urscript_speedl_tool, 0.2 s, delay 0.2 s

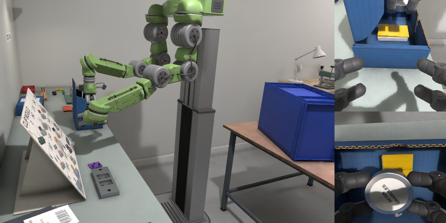R -401 430 1382, -2 100 0, 40 1 -92, 38, tips 19 -28 130, 18 26 130, -18 25 130, -18 -27 130. L -346 438 1212, -35 48 81, 91 0 40, 60, tips 18 38 139, 18 -38 139, -18 -38 138, -18 38 139. Base. Camera 505, 2 29 96, 100 -5 0

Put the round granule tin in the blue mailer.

speedl(in_tool([-0.006, 0.002, 0.052, 0.00, 0.00, 0.00]), a=5) # right
rq_move(209) # right
set_thumb([0.000, 0.000, 0.000]) # right
set_index([0.000, 0.000, 0.000]) # right
set_middle([0.000, 0.000, 0.000]) # right
set_ring([0.000, 0.000, 0.000]) # right
speedl(in_tool([0.001, 0.002, 0.000, 0.00, 0.00, 0.00]), a=5) # left
rq_move(135) # left
set_thumb([0.000, 0.000, 0.000]) # left
set_index([0.000, 0.000, 0.000]) # left
set_middle([0.000, 0.000, 0.000]) # left
set_ring([0.000, 0.000, 0.000]) # left
set_base([0.000, 0.000, 0.00])
